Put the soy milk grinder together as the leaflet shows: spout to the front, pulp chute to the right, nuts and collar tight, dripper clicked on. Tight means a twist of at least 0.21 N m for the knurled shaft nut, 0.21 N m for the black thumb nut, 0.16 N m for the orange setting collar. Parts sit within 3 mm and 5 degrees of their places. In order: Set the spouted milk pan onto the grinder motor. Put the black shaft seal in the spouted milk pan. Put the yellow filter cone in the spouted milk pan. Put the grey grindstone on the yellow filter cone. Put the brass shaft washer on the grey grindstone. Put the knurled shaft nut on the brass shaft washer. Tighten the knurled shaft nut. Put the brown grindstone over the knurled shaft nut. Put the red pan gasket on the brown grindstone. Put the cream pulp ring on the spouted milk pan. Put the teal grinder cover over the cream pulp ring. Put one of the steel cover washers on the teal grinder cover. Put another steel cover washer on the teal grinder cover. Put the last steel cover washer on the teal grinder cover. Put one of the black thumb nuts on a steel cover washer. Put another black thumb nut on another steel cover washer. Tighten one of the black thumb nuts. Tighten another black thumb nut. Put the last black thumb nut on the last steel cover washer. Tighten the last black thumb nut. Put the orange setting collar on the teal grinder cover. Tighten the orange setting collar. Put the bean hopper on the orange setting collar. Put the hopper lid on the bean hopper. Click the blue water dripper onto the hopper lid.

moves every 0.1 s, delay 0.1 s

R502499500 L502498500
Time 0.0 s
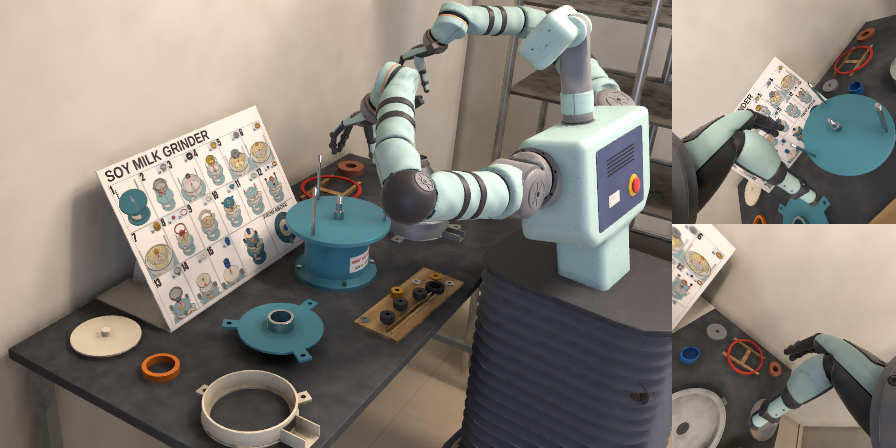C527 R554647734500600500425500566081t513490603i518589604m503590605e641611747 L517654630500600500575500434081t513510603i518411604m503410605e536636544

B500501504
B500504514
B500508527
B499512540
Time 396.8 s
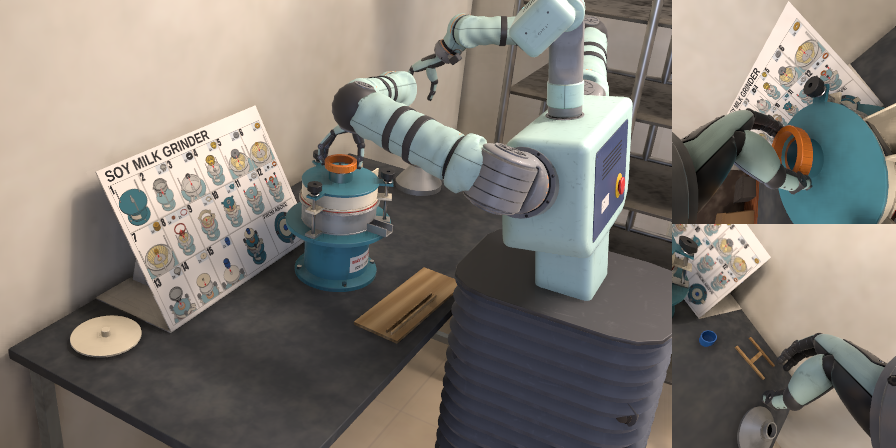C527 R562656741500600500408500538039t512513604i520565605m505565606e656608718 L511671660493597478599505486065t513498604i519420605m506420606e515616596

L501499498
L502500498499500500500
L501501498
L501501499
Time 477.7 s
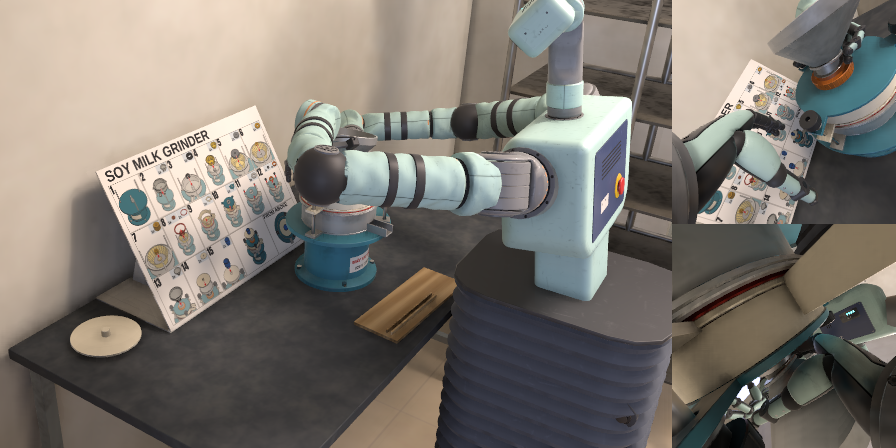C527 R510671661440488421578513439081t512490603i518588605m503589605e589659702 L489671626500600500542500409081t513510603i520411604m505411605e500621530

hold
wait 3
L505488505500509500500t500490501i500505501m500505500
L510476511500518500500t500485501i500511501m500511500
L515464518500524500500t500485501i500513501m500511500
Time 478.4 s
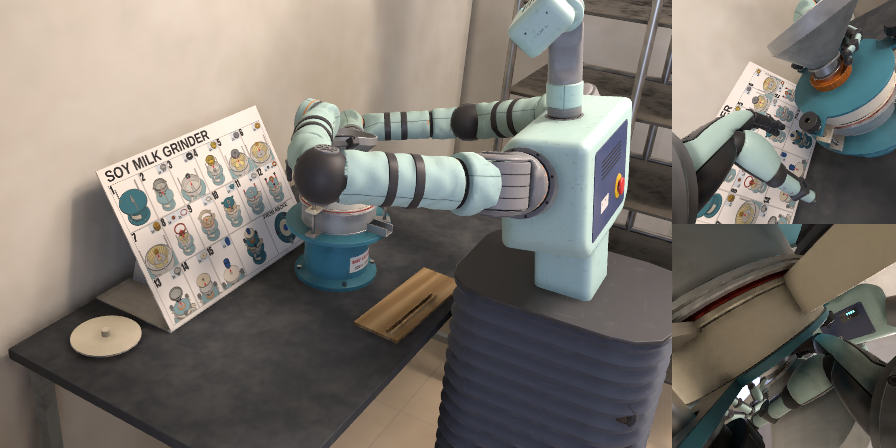C527 R510671661440489421578513439081t512490603i518589604m503589605e589659702 L490667627500600500533500406078t513505604i520414605m505413606e500620532

L520455524500528500500t500488500i500511500m500511500
L523452527500530500500t500495500i500510500m500512500
L524454528500531499500i500499500m500501500
L522465525501530499500t500492500i500501500m500502500
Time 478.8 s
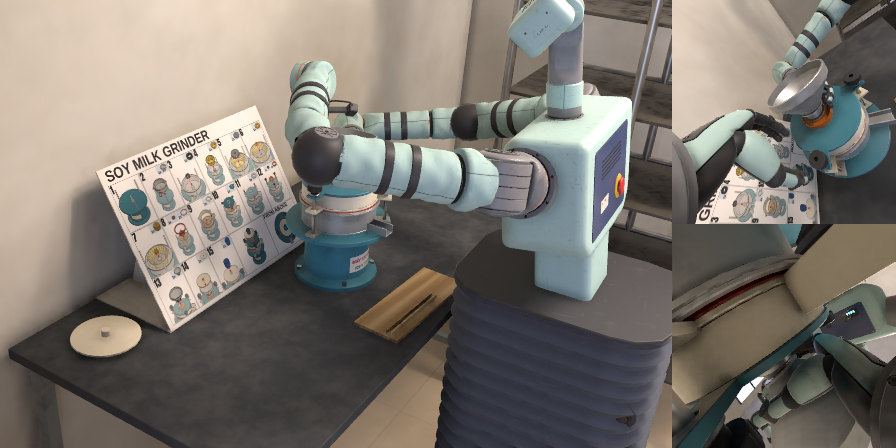C527 R510671661440488421578513439081t512490603i518589604m503589605e589659702 L499649638500600499491499400051t513492605i520429606m505428606e499615546

L519480521501526500500t500498500i500501500m500503500
L512499513500519500500t500498500
L507511506500512500500t500501500i500503500m500504500
L503510502i500499500m500501500
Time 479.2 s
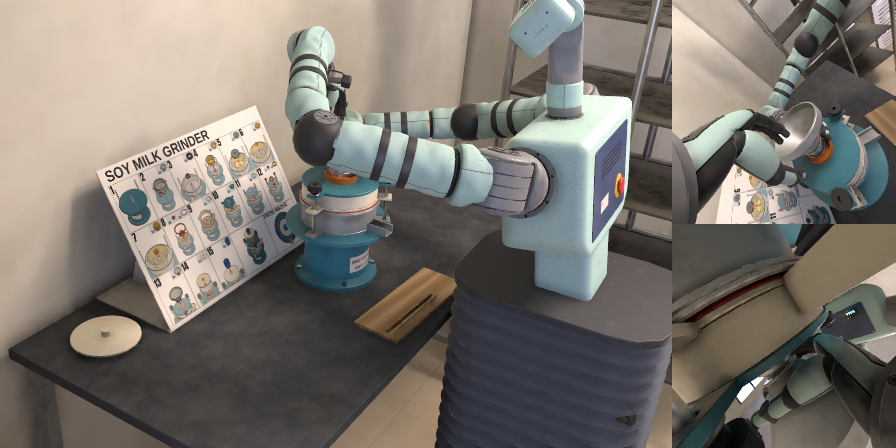C527 R510671661440488421578513439081t512490603i518589604m503589605e589659702 L505643646500600500457500410046t513488605i520429606m505430606e499618556

Lt500493499i500502499m500503499
L501499499500500500500t500501500m500501500
Lt500497500m500503500
Lt500504500i500501500m501500500
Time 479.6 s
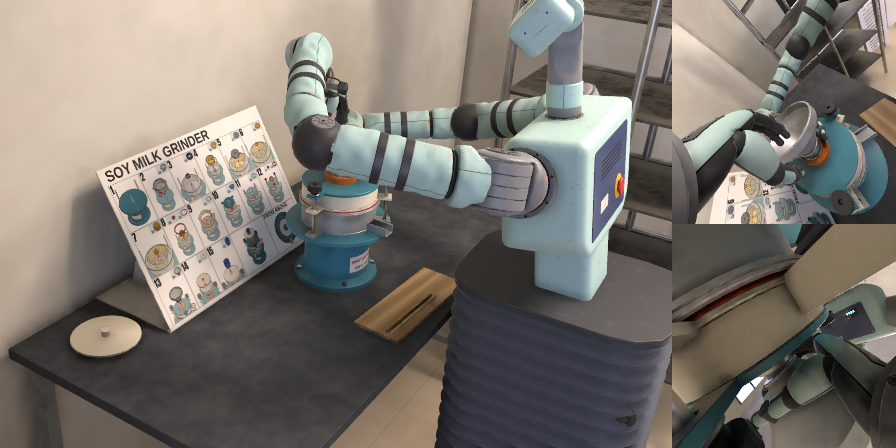C527 R510671661440488421578513439081t512490603i518589604m503589605e589659702 L505645647500600500455500411041t513486605i520432605m505433605e499618557

L501501499
L501503499m500499500
L501504499t500501500
L502505499
L502505499
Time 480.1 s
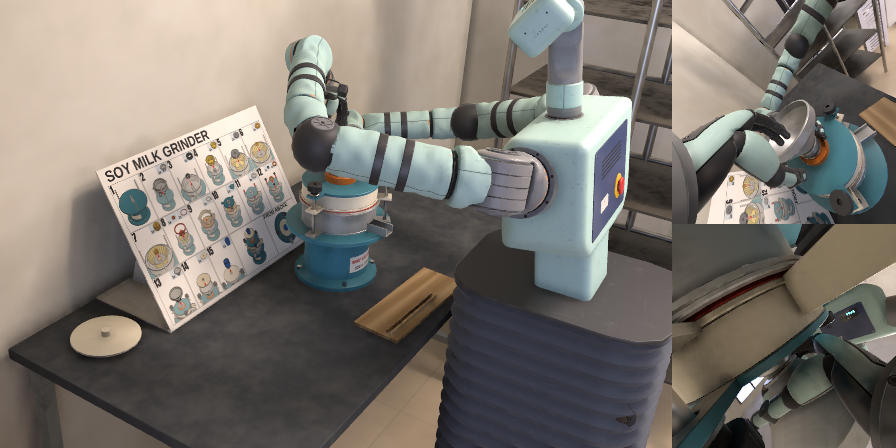C527 R510671661440488421578513439081t512490603i518589604m503589605e589659702 L505647647500600500455500411044t513489604i520432605m505433605e498620556

L501504499
L501504499
L501504499
L501503498
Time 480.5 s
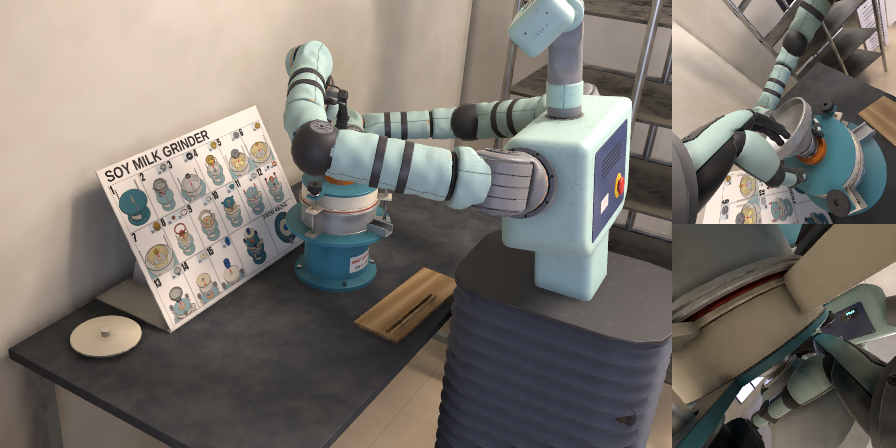C527 R510671661440488421578513439081t512490603i518589604m503589605e589659702 L505650646500600500455500411044t513489604i520432605m505433605e498621556

L500502497
L499500497
L499498496
L499498495
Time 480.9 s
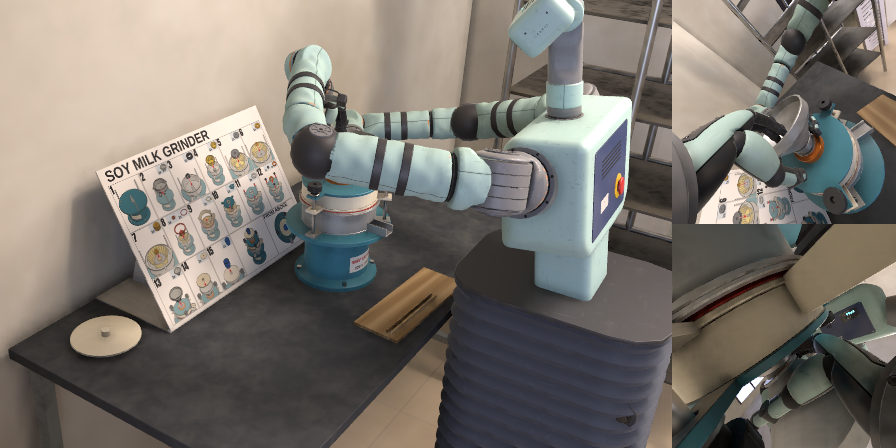C527 R510671661440488421578513439081t512490603i518589604m503589605e589659702 L505651645500600500455500411044t513489604i520432605m505433605e498622555

L499499495
L499500496
L499501496
L499501496
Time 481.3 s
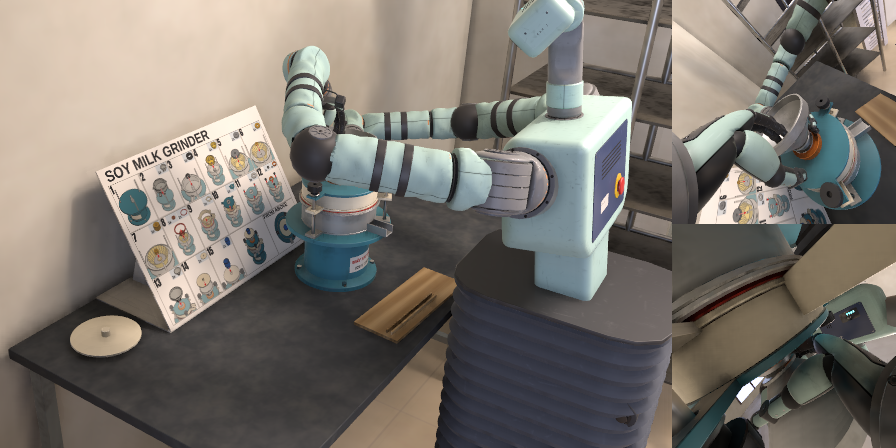C527 R510671661440488421578513439081t512490603i518589604m503589605e589659702 L504652644500600500455500411044t513489604i520432605m505433605e498622553

L500502496
L500502496
L499502496
L499501496
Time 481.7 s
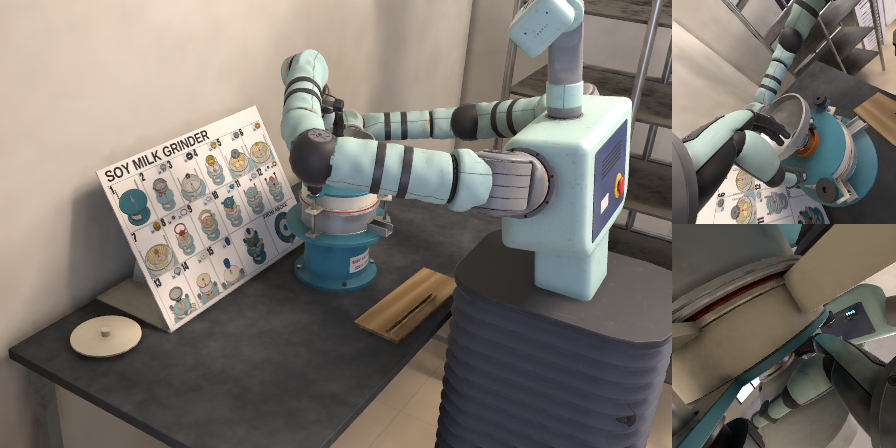C527 R510671661440488421578513439081t512490603i518589604m503589605e589659702 L503653642500600500455500411044t513489604i520432605m505433605e498623551

L500501496
L500502496
L499502496
L499502497
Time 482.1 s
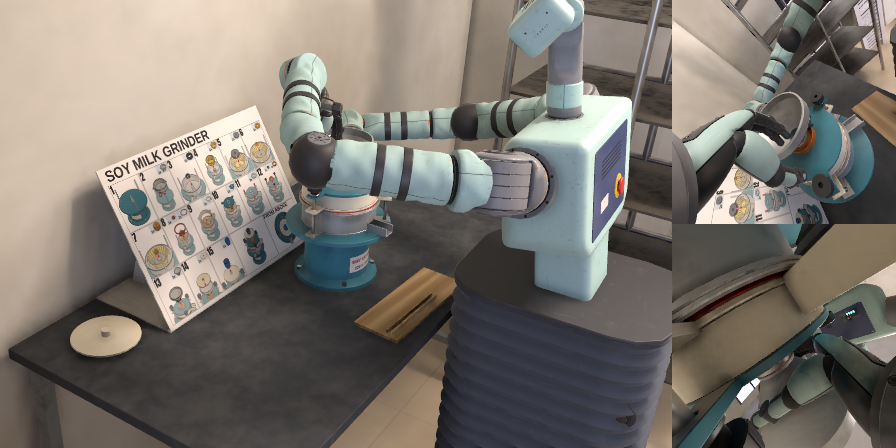C527 R510671661440488421578513439081t512490603i518589604m503590605e589659702 L502654641500600500455500411044t513489604i520432605m505433605e498624550

hold
L501499499
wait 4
L502498500
hold
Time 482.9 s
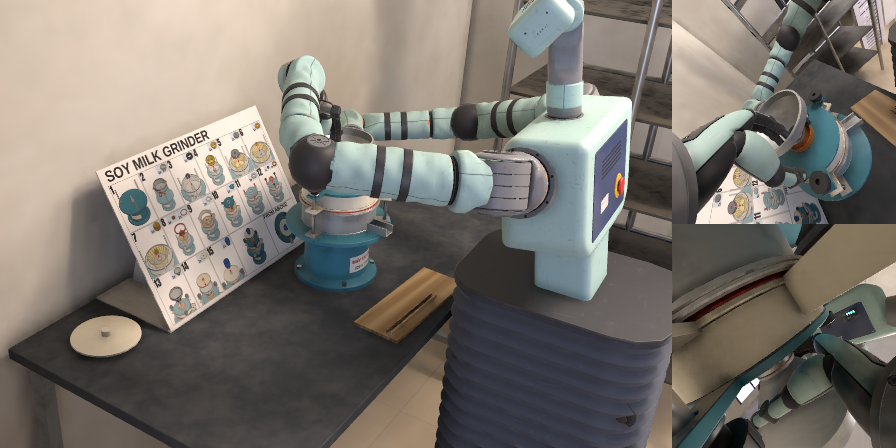C527 R510671661440488421578513439081t512490603i518589604m503590605e589659702 L502655640500600500455500411044t513489604i520432605m505433605e498624550

hold
hold
R510499505 L503490502
R517499512 L503480504
R520498518 L499476501501497500500
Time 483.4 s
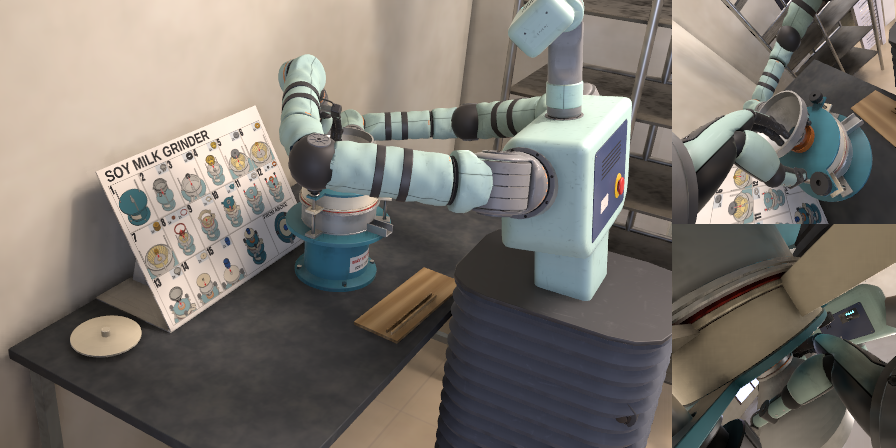C527 R512671663440489421578513439081t512490603i518589604m503590605e593659704 L502652641500600500455500411044t513489604i520432605m505433605e498622551

R521497521 L491476496502492500500
R520496521 L474483487503486499500e501492483
R519496521 L458491479505481498500e501497473
R517495518 L450499474506478498500
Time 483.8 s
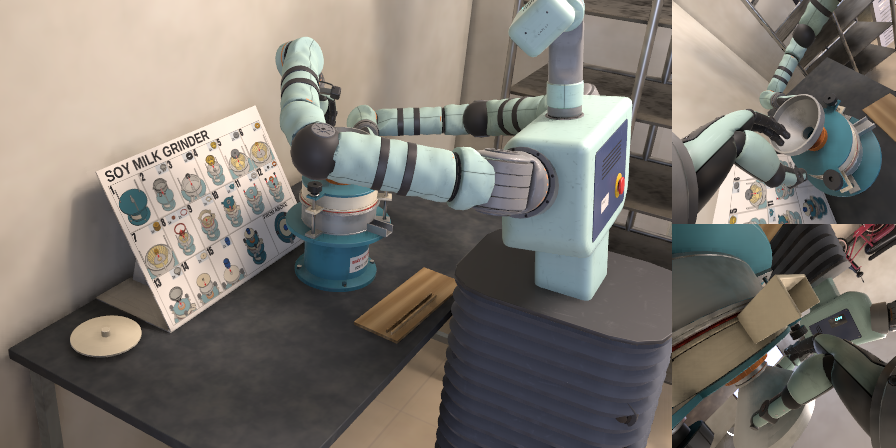C527 R520670673440488421578513439081t512490603i518589604m503590605e600658710 L494644638501600504469504405044t513489604i520432605m505433605e499618543

R514494514 L448503473506478499500
R510487510 L447505474505478500500
R508482510 L450506476505478501500
R515487520 L460505480505480501500
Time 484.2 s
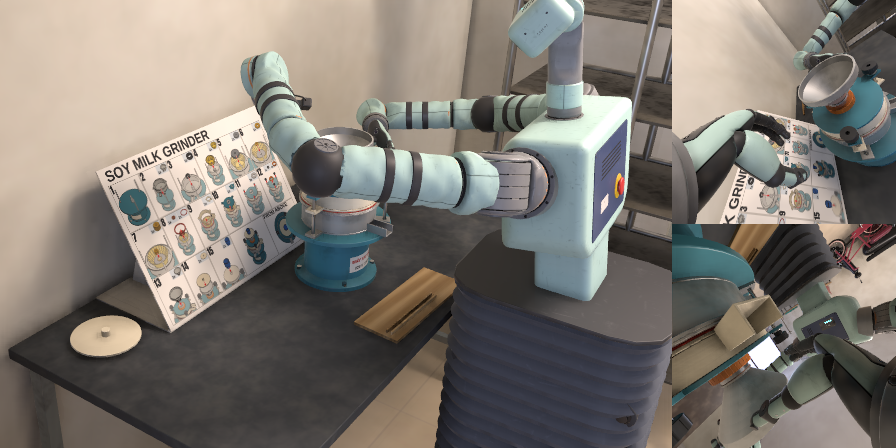C527 R525667679440489421578513439081t512490603i518589604m503590605e604655713 L471646626500599513503513401044t513489604i520432605m505433605e500621532

R523497531 L472504485504484501500
R525503534 L486501492502491501500
R521506529
R513504516 L501499500500499501500
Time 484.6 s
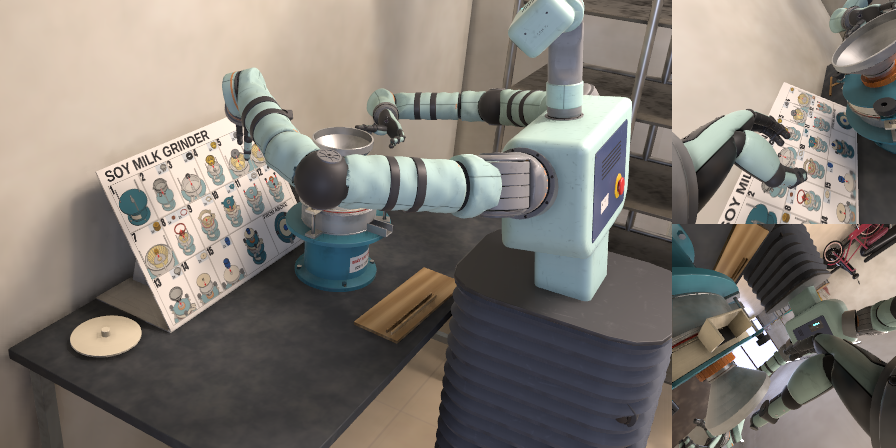C527 R533666692440489421578513439081t512490603i518589604m503590605e609652716 L461648621497598517522517404044t513489604i520432605m505433605e501622528

hold
hold
hold
hold
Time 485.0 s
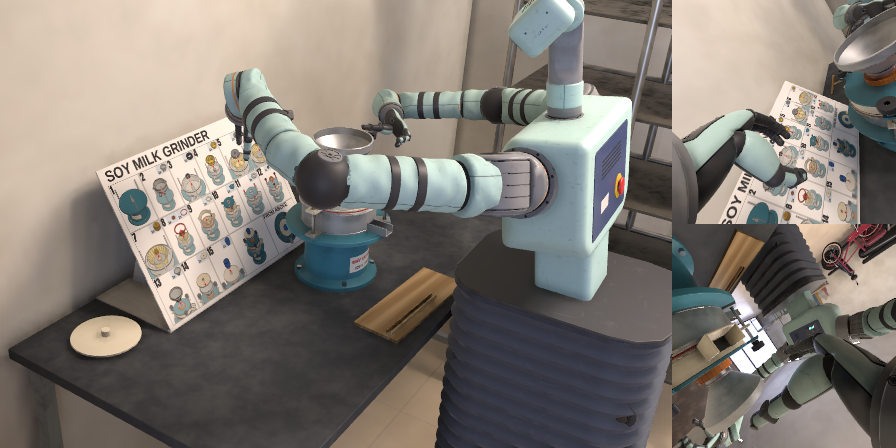C527 R535667695440488421578513439081t512490603i518589604m503590605e609652716 L460648621496598517522518404044t513489604i520432605m505433605e501622528

hold
hold
R501499498
hold
hold
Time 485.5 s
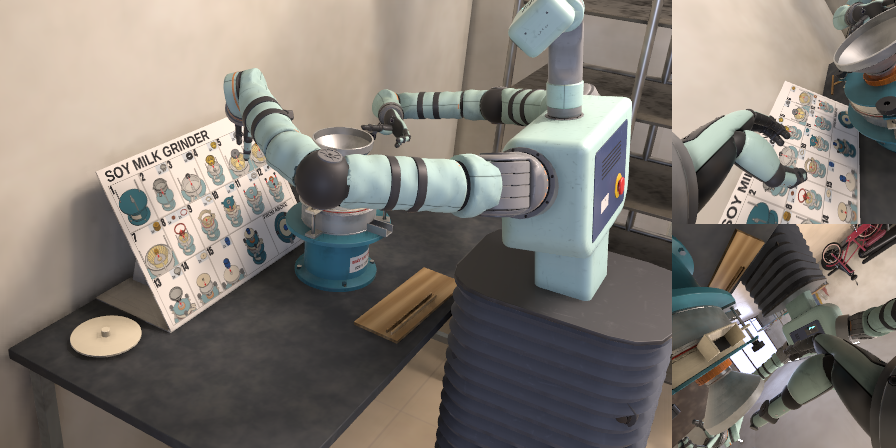C527 R535667695440488421578513439081t512490603i518589604m503590605e609652716 L460648621496598517522518404044t513489604i520432605m505433605e501622528

hold
R502501499 L501501500
R501506499e497508501 L500507500e497513504
R501513499500500499500e498518503 L500514500e494524505
R500521500e498525504 L500521501499500499500e493531504
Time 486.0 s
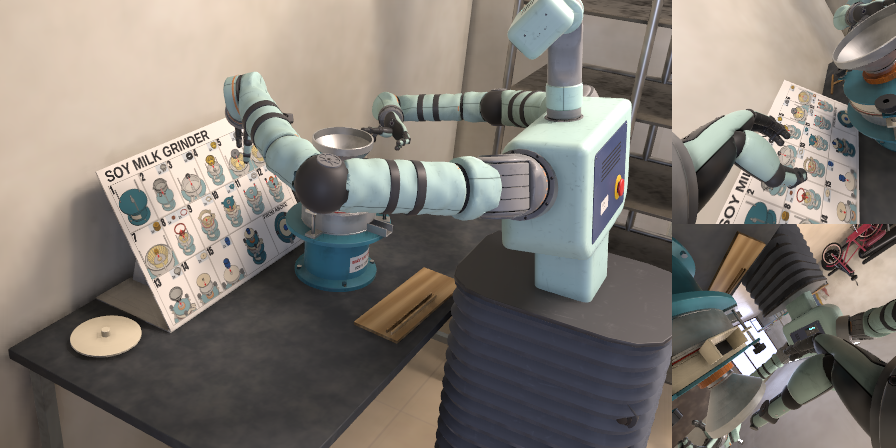C527 R535671695440489421578512439081t512490603i518589604m503590605e609656717 L460652621496598517522517404044t513489604i520432605m505433605e500627528

R500525500e498527504 L500525501e493532503
R501521500e499526505 L500522500e494529502
R501516499e500524506 L501516499e494525501
R502516499e500524506 L502516499e494525501
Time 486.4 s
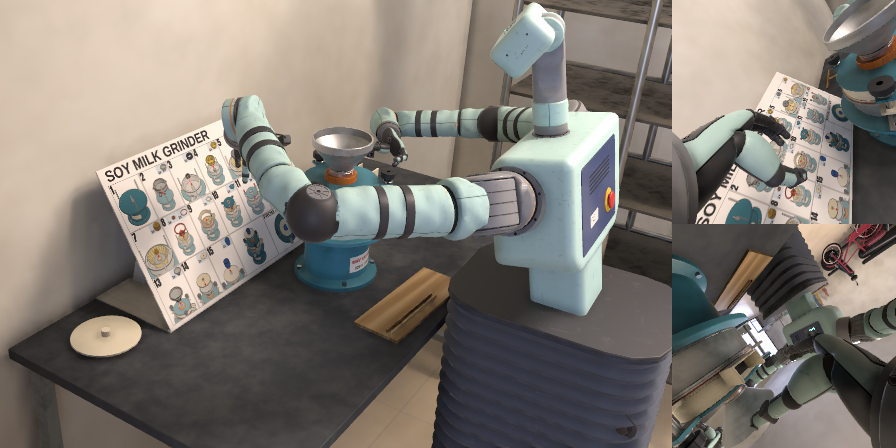C527 R535682695440489421578512439081t512490603i518589604m503590605e610667719 L460663622497599516522517404044t513489604i520432605m505433605e497639528

R502516499499500500500e500525506 L501517499e493525502
R501517499e500525506 L500517499e493525502
R501518499e500526506 L501518500e493525502
R501516499e500526507 L501516499e493524502
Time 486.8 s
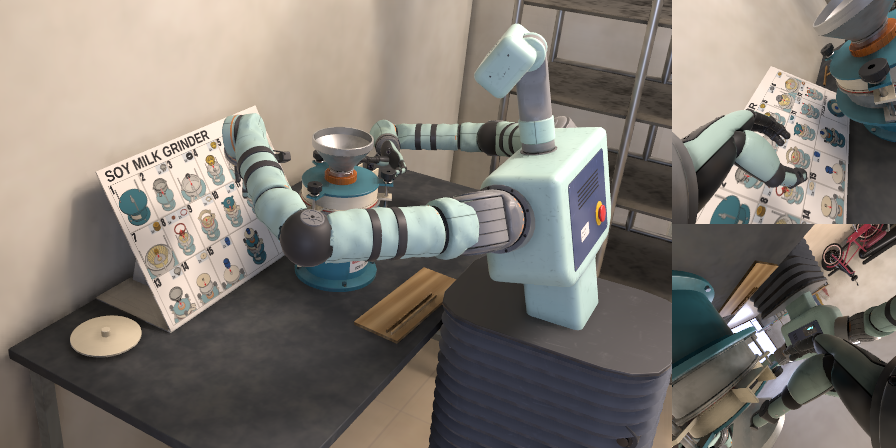C527 R535690695440489421578511439081t512490603i518589604m503590605e611679722 L460672621497599516522516404044t513489604i520432605m505433605e495650527

R502516499e500527507 L502516499e493526502
R502517499e500527507 L502517499e493526502
R501517499e499528506 L501516499e493526502
R501515499e499527506 L502515499e493526502
